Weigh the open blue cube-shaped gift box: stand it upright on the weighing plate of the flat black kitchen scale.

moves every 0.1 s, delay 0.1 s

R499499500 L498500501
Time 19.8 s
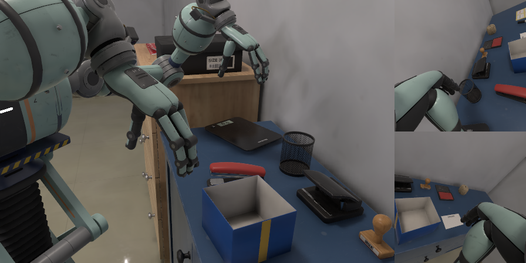C525 R485563360500600500586499448096t515488623i521606624m504606625r487607622e423526302 L529563464499600500414499552096t515512623i521394624m504394625r487393622e471572520

L498500494500501500500t500497501i500503501m500504500r500504500
L499502483500502500500t500493501i500507501m500507500r500507500
R498500501 L499503470500505500500t500490501i500510501m500510500r500510500
L498505458500507501500t500489500i500510500m500511500r500510500
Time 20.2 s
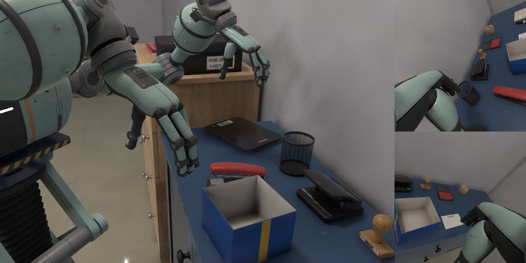C525 R485563360500600500586500448096t515488623i521606624m504606625r487607622e423526302 L529563459499600500415499553092t515507624i521400626m504399625r488399622e471571521

L498506451500508501500t500490500i500510500m500511500r500511500
L498507447500509500500t500489500i500510500m500511500r500511500
L499506445500510500500t500489500i500511500m500511500r500511500
L499506445500510500500t500489500i500511500m500511500r500511500
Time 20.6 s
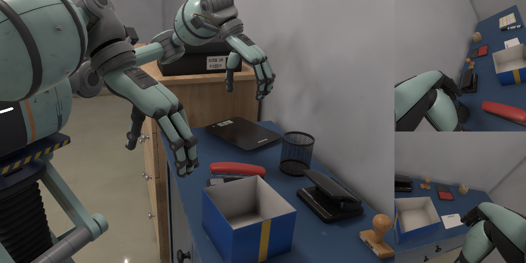C525 R485564360500600500586500448096t515488623i521606624m504606625r487607622e423526302 L529566439498600502423497563066t515494624i521413626m504413625r488412622e472552521

L499507444500511501500t500489500i500511500m500511500r500511500
L498507444499512501500t500499500i500503500m500503500r500506500e522444454
L498507444499512500500t500491499i500505499m500503499r500506500e525457450
L498507444499511500500t500501500i500502500m500502500r500501500e527466446
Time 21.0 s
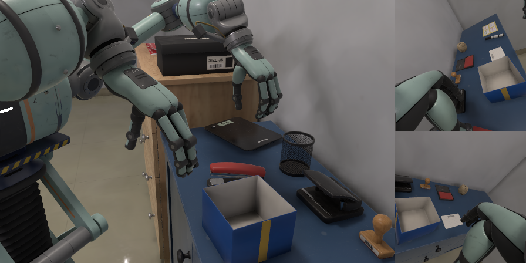C525 R485564360500600500586500448096t515488623i521606624m504606625r487607622e423526302 L530568416497600504433495574046t515485624i521423626m504423625r488424622e476524510

L498507443500512501500t500497500i500504500m500505500r500503500
L498506444500512501500t500499500i500501500m500500501
L498507444499511500500t501484497i500508498m500503499
L498508444499511500500t500499500i500501500m500501500
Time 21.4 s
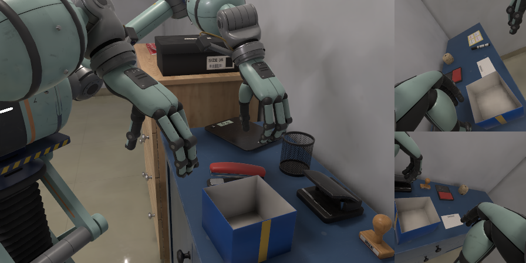C525 R485564360500600500586500448096t515488623i521606624m504606625r487607622e423526302 L530571393497600506446494584039t515481624i521427625m504426625r488427622e484512490

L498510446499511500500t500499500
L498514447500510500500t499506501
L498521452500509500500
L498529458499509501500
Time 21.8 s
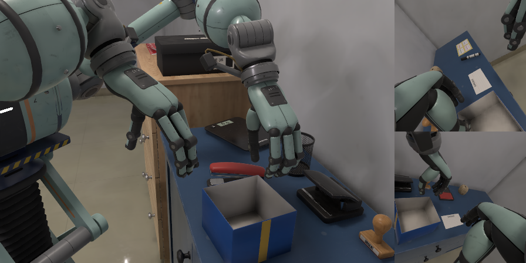C525 R485564360500600500586500448096t515488623i521606624m504606625r487607622e423526302 L530576371498600507459493591035t515478624i521428625m504427625r488427622e492510469

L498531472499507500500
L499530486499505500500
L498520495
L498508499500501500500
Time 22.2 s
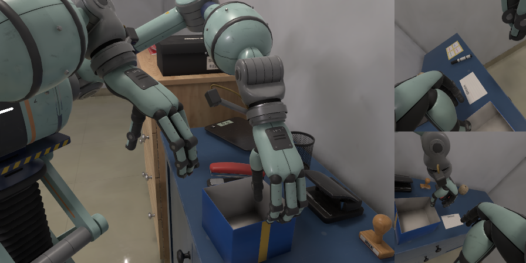C525 R485564360500600500586500448096t515488623i521606624m504606625r487607622e423526302 L530589360497600507468493594036t515479624i521428625m504427625r488427622e497516456

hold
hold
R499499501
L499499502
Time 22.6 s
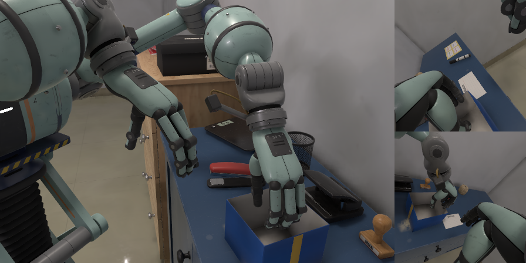C525 R485563360500600500586500448096t515488623i521606624m504606625r487607622e423526302 L530590360497600507469492595036t515479624i521428625m504427625r488427622e498517455

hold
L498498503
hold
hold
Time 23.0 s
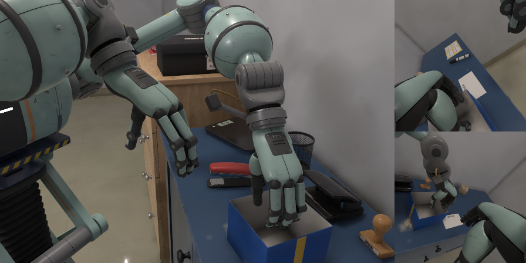C525 R485563360500600500586500448096t515488623i521606624m504606625r487607622e423526302 L530590361497600507468493595036t515479624i521428625m504427625r488427622e498517456

hold
L498498510500500495500
L498496520500501489500
L497495527501501485500e494492514
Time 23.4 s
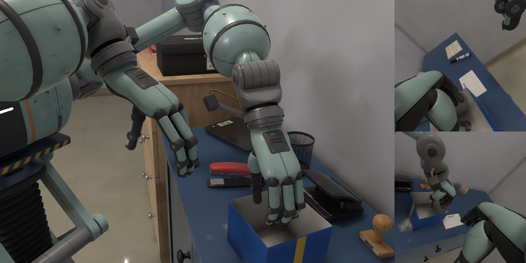C525 R485564360500600500586500448096t515488623i521606624m504606625r487607622e423526302 L530590363502600507468494595036t515479624i521428625m504427625r488427622e497516457

L497495528502501484500e496497516
L497497527502501483500e497501518
L498498527501502483500e499505519
L498500526501502485500e500507517
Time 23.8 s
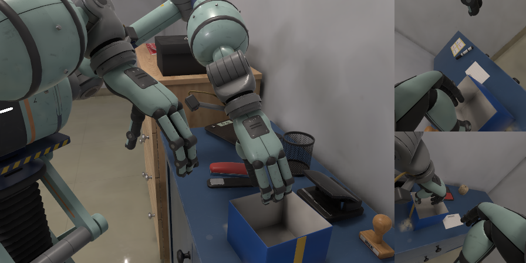C525 R485563360500600500586500448096t515488623i521606624m504606625r487607622e423526302 L531588374526596508469500595036t515479624i521428625m504427625r488427622e493511468

L498502524501501487500e501507513
L498503515501500492500
hold
hold
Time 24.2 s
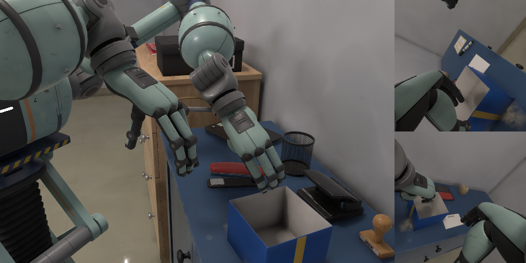C525 R485563360500600500586500448096t515488623i521606624m504606625r487607622e423526302 L531588382540591509471504595036t515479624i521428625m504427625r488427622e492514477

hold
L498499501
hold
L498505501t500497500i500503500m500503500r500504500
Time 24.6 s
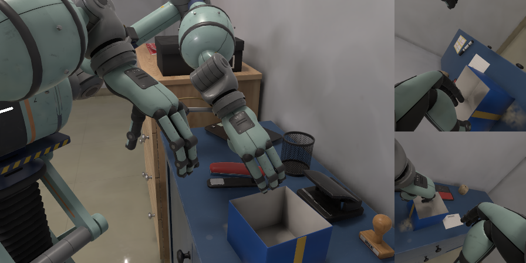C525 R485563360500600500586500448096t515488623i521606624m504606625r487607622e423526302 L531588381540591509471504596036t515479624i521428625m504427625r488427622e491513477

L498515500t500496500i500505500m500505500r500505500
L498524501t500496500m500505500r500505500
L498528501501501501500t500496500i500505500m500505500r500505500
L498526501i500505500m500505500r500505500
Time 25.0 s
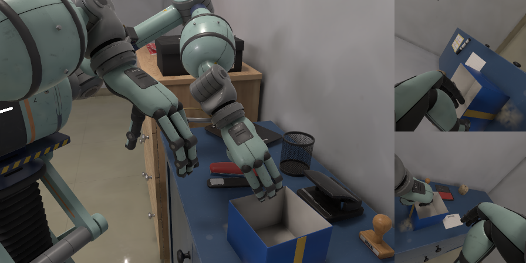C525 R485563360500600500586500448096t515488623i521606624m504606625r487607622e423526302 L531595381540591509471503596028t515475624i521432625m504432625r488432622e493516476

L498521501500500500500t500497500i500505500m500505500r500505500
L498514501t500497500i500505500m500505500r500505500
Lt500497500i500505500m500505500r500505500
Lt500497500i500505500m500505500r500505500
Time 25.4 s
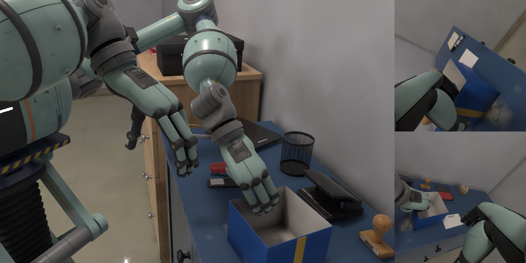C525 R485563360500600500586500448096t515488623i521606624m504606625r487607622e423526302 L531604381540591510471503596018t515472624i521439625m504438625r488438622e497521474

Lt500496500i500505500m500505500r500505500
Lt500496500i500505500m500505500r500505500
L499500501t500496500i500505500m500505500r500505500
Lt500496500i500506500m500505500r500505500
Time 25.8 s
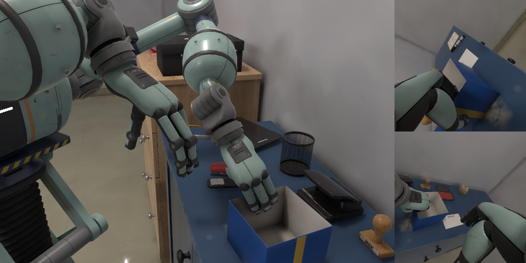C525 R485563360500600500586500448096t515488623i521606624m504606625r487607622e423526302 L531603381540591509471503596008t515468624i521444626m504444626r488445622e497521474

Lt500496501m500505500
Lt500496500
Lt500495500
Lt500496498i500505498m500501499r500504500
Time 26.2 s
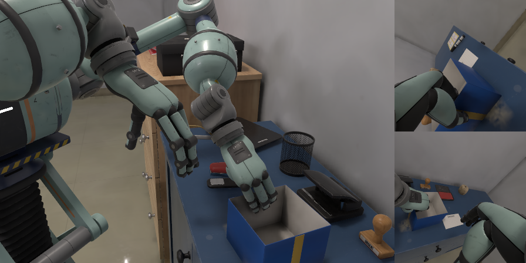C525 R485563360500600500586500448096t515488623i521606624m504606625r487607622e423526302 L531604381540591509471503596001t515464625i521448626m504449626r488449622e497521474

Lt501492497i499507497m500502498
Lt501489496i499509497m500504498r500504500
Lt501488496r500502499
L498499500r500503499
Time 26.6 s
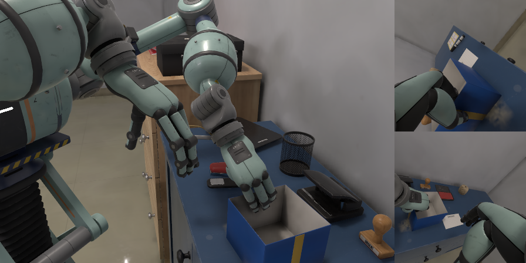C525 R485563360500600500586500448096t515488623i521606624m504606625r487607622e423526302 L531604382540591509471503596000t515464624i521450626m504450625r487452622e497521474

Lm500502499
L498500500
hold
hold
L498488501499500500500
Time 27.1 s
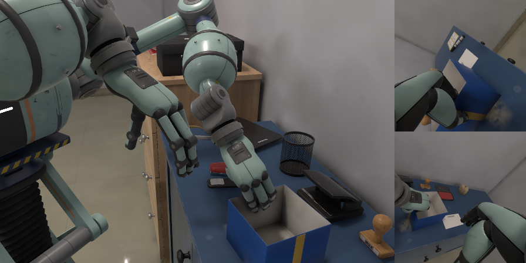C525 R485563360500600500586500448096t515488623i521606624m504606625r487607622e423526302 L531604381540591509471503596000t515464624i521450626m504451625r487453622e497521474

L498475501497500499500
L499461502494500497500
L498455503492500496500
L498456502493500497500e492494511
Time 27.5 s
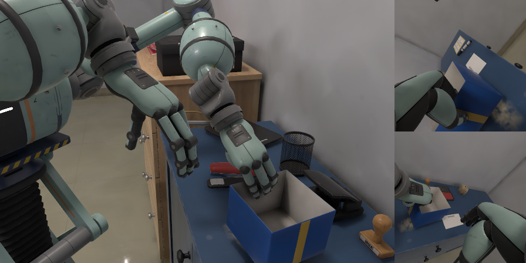C525 R485563360500600500586500448096t515488623i521606624m504606625r487607622e423526302 L531592381542591504471509595000t515464624i521450626m504451625r487452622e494518478

L498465502494500498500e495497506
L500480501
L499492500499500499500
hold
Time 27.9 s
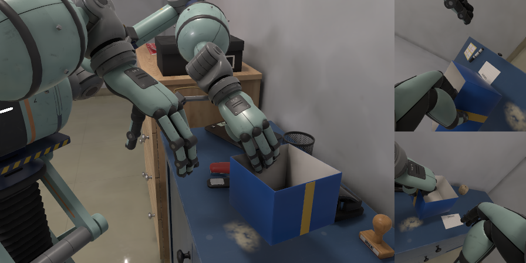C525 R485563360500600500586500448096t515488623i521606624m504606625r487607622e423526302 L531580381544590498471516594000t515464624i521450626m504451625r487452622e490516484

hold
L499493510500496500500
L499486519500492500500t500488496m500501499r501503498
L499481530500488499500
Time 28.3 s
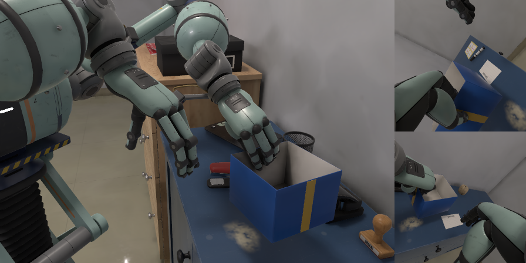C525 R485564360500600500586500448096t515488623i521606624m504606625r487607622e423526302 L531579384544590500468516593000t515464624i521450626m504451625r487452622e489516485

L498481538500485499500
L498482542500483500500
L499485542500482500500
L499489541501481500500
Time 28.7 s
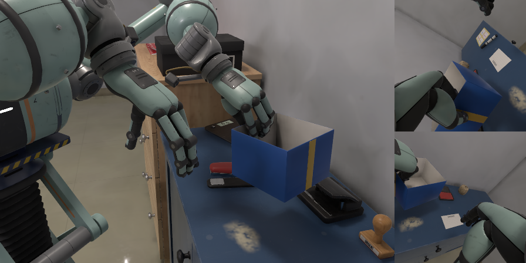C525 R485563360500600500586500448096t515488623i521606624m504606625r487607622e423526302 L530572399544590508449517584000t515464624i521450626m504450625r487452622e483516496

L499491540501481500500
L499492539501482500500e496506509
L500494539500482500500
L500495539500481500500
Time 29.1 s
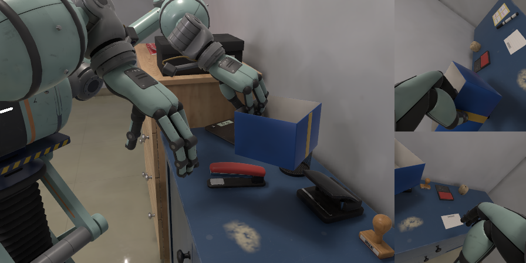C525 R485563360500600500586500448096t515488623i521606624m504606625r487607622e423526302 L530569415540590519429516569000t515464624i521450626m504450625r487452622e478520504

L499496538501481500500
L499496537501481499500
L499497537501481499500
L500498538501481500500
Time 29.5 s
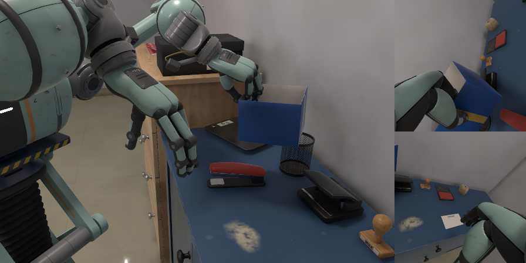C525 R485563360500600500586500448096t515488623i521606624m504606625r487607622e423526302 L529568430533590529414517548000t515464624i521450626m504450625r487453622e475525511

L500498538501482500500
L500499537500482500500
L499499538500481499500e501508502
L499499539501481499500e502509502
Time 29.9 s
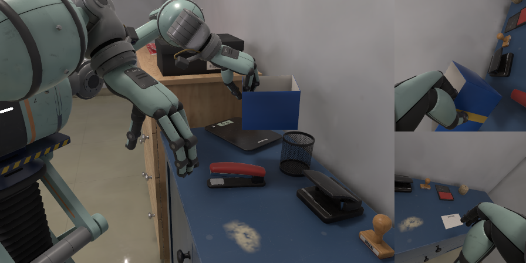C525 R485563360500600500586500448096t515488623i521606624m504606625r487607622e423526302 L529568445524590536404516524000t515464624i521450626m504450625r487452622e473531515

L499501539501481500500e502510502
L500505539501481500500i499506497m501500500
L499510540501481500500
L499515540501482500500
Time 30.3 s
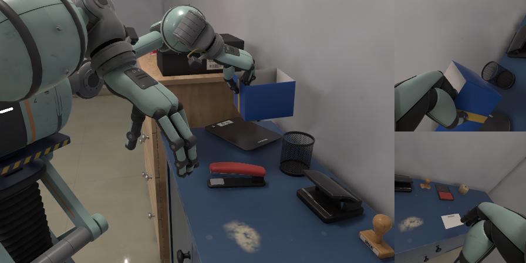C525 R485564360500600500586500448096t515488623i521606624m504606625r487607622e423526302 L529570461513590542401516498000t515464624i520450625m504450625r487452622e472541519

L500519536501482500500t500487496i500505498m500503499
L499518530502485500500e497492501
L497514519502490500500e489450501
L496510519501493499500e488461504
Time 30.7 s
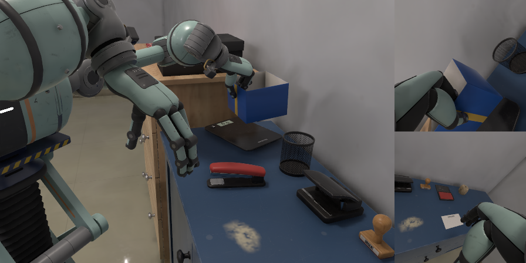C525 R486563360500600500586500448096t515488623i521606624m504606625r487607622e423526302 L529577471503589545404515477000t515465625i521451625m504451625r487452622e473554521

L495509521500494499500e491484504
L496511517499496499500e500504500
L497512515500495500500e506508497
L498517515501493500500e509508496
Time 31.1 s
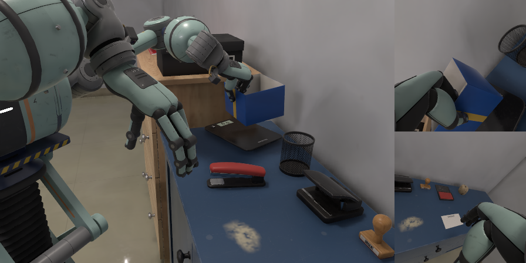C525 R485563360500600500586500448096t515488623i521606624m504606625r487607622e423526302 L529582476500590545406516468000t515465625i521452625m504451625r487452622e466541523

L498527517500489499500e511507494
L498529517500489499500e513506492
L498526513500491500500e515510493
L499515508500495500500i500503499m500501499e514513494
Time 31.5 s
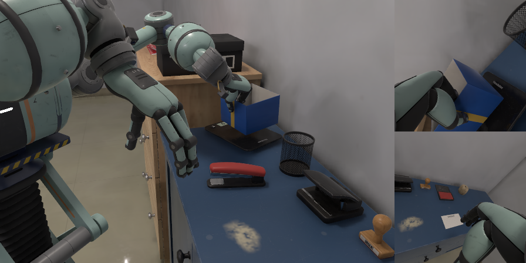C525 R485564360500600500586500448096t515488623i521606624m504606625r487607622e423526302 L528593482493589545412516455000t515465625i521452625m504451625r487452622e466537522

L498506504500498499500e511514497
hold
L497498503
hold
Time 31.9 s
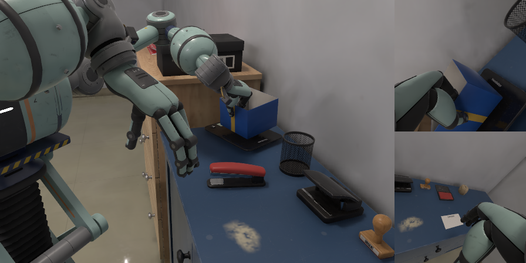C525 R485563360500600500586500448096t515488623i521606624m504606625r487607622e423526302 L529596482492589544414516452000t515465625i521451625m504451625r487452622e468537521

L498500503
L498501502499500501500e509510497
L498502501498500502500e509507496
L498502501497500501500e508506496
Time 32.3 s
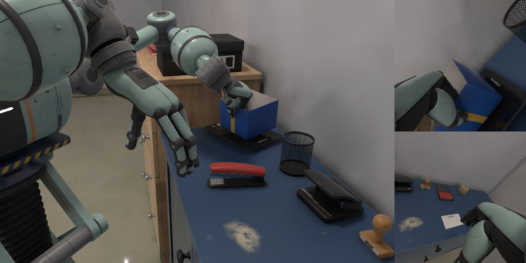C525 R485563360500600500586500448096t515488623i521606624m504606625r487607622e423526302 L529596482491590543414515451000t515464625i521451625m504451625r487452622e468537521

L499502501497500501500e508506496
L499502502498500501500e509504495
L498503501498500501500e510504494
L498502501497499501500e509502494
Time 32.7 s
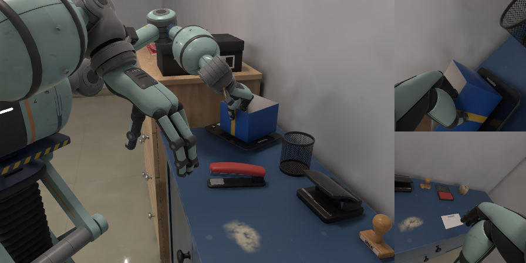C525 R485563360500600500586500448096t515488623i521606624m504606625r487607622e423526302 L529598481489591540414511450000t515464624i521450625m504451625r487452622e469535520

L498502502e509501494
L498502502e509500494
L498502503e509498493
L498503503e509498493
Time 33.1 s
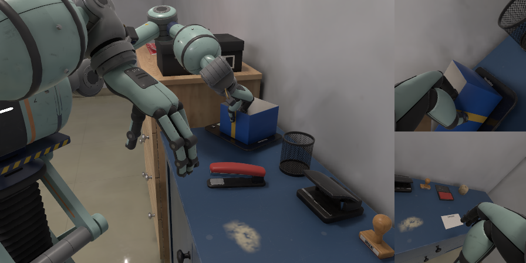C525 R485563360500600500586500448096t515488623i521606624m504606625r487607622e423526302 L529600480487592538414509449000t515464624i521450625m504451625r487452622e469533519

L498503503e509499494
R499500500 L497498503e508500494
hold
R499500501
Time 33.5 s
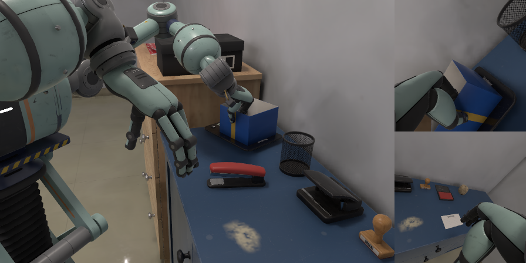C525 R485564360500600500586500448096t515488623i521606624m504606625r487607622e423526302 L529600480487592538414509449000t515464624i521450625m504451625r487452622e469531518

hold
hold
hold
L498499503t501490497i500503499r501502499
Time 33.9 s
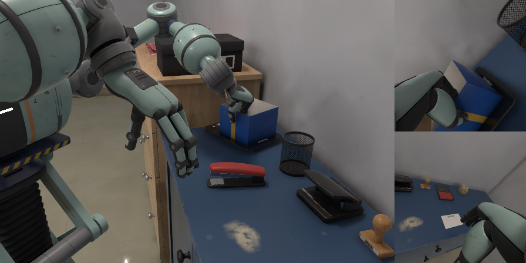C525 R485564360500600500586500448096t515488623i521606624m504606625r487607622e423526301 L529600481487592538414509449000t515464624i521450625m504451625r487452622e469530518

Lt500497499i500501500m500501500r500501500
Lt500501500i500499500m500499500r500499500
hold
Lt500501500i500499500m500499500r500499500
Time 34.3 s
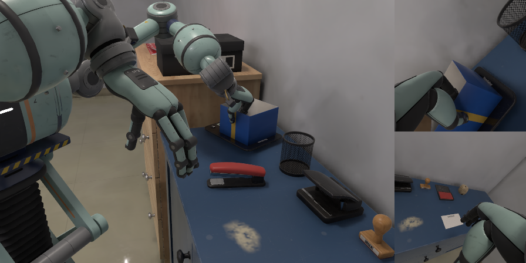C525 R485564360500600500586500448096t515488623i521606624m504606625r487607622e423526301 L529600481487592538414509449001t515466625i521449626m504450625r487452622e469530518

Lt500501500i500499500m500498500r500499500
Lt500503500i500497500m500496500r500496500
Lt500506500i500491500m500490500r500492500
Li500489500m500491500r500487501
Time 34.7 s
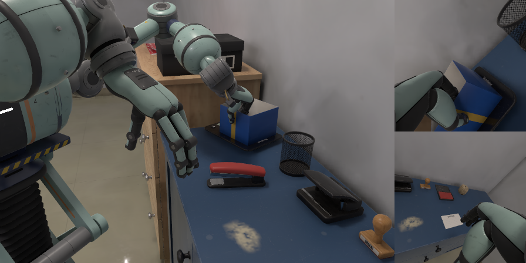C525 R485564360500600500586500448096t515488623i521606624m504606625r487607622e423526301 L529600481487592538414509449006t515468625i521447626m504447625r487449622e469531518

Lt500502500i500492500r500490500
Lt500499500i500497500m500497501
Lt500497500
L498497503t500499500i500498500m500497501r500498500
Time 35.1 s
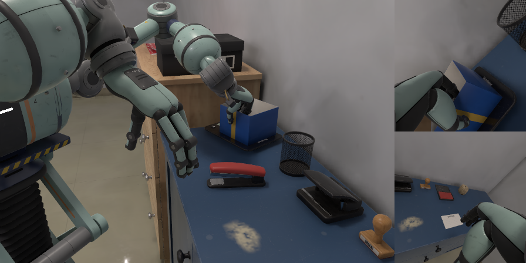C525 R485564360500600500586500448096t515488623i521606624m504606625r487607622e423526301 L529600481487592538414509449017t515471625i521438626m504439625r487438622e469531518

L498490503t500504500i500495500m500494500r500494500
L497482503t500508500i500491500m500491500r500491500
L497473503t500510500i500490500m500490500r500490500
L496467502t500511500i500489500m500489500r500489500
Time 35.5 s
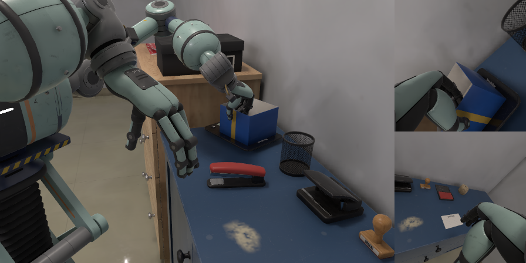C525 R485564360500600500586500448096t515488623i521606624m504606625r487607622e423526301 L529596481487592538414509449028t515475625i521432626m504431626r487431622e468529518

L493460500t500511500i500489500m500489500r500489500e496474490
L487458498t500512500i500489500m500489500r501489500e493466487
L479461495t501512500i500489500m500489500r501489500e489462485
L474468495t501512500i500489500m500489500r500489500e488469487
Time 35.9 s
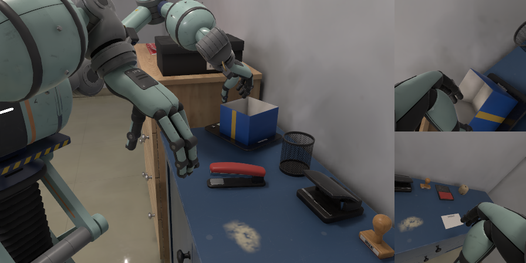C525 R485564360500600500586500448096t515488623i521606624m504606625r487607622e423526301 L526580479488592538414509449056t514489625i521418626m504418626r487417622e462520517

L475475496t500511500i500489500m500489500r500489500e492480490
L481482497t500511500i500489500m500489500r500489500e499489493
L489491500t500511499m500489499r500489500e506494493
Lt500511498i500492499m500489499r500489499
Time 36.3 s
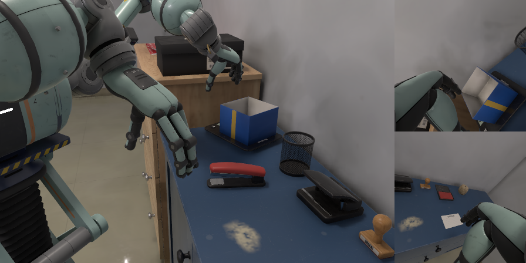C525 R485564360500600500586500448096t515488623i521606624m504606625r487607622e423526301 L518570477488592538414510449084t515503625i521403626m504404626r488403622e454511516

L498499502i500493499m500492500
Li500494499m500495500
Li500497499r500498500
hold
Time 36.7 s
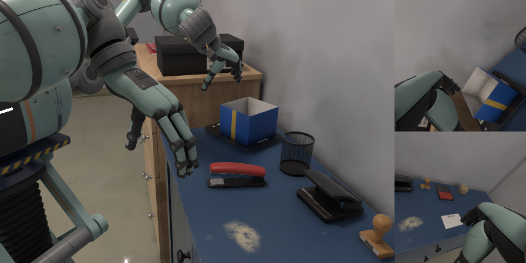C525 R485564360500600500586500448096t515488623i521606624m504606625r487607622e423526301 L517570477488592538414509449096t515512623i521395624m504394625r488394621e454510516

hold
hold
hold
hold
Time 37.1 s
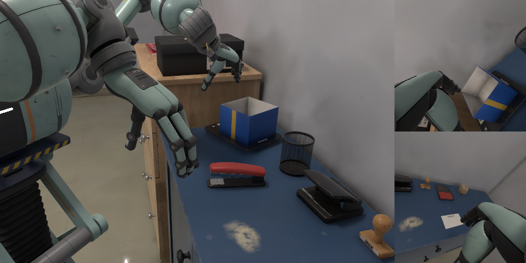C525 R485564360500600500586500448096t515488623i521606624m504606625r487607622e423526301 L517570477488592538414509449096t515512623i521398625m504394625r487393621e454510516

hold
hold
hold
hold
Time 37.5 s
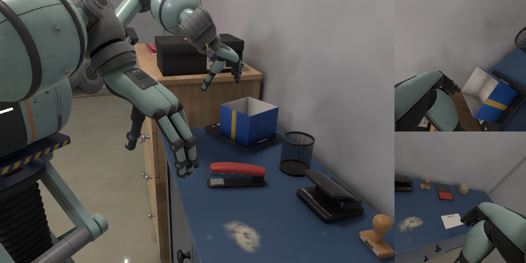C525 R485564360500600500586500448096t515488623i521606624m504606625r487607622e423526301 L517570477488592538414509449096t515512623i521398625m504394625r487393621e454510516

hold
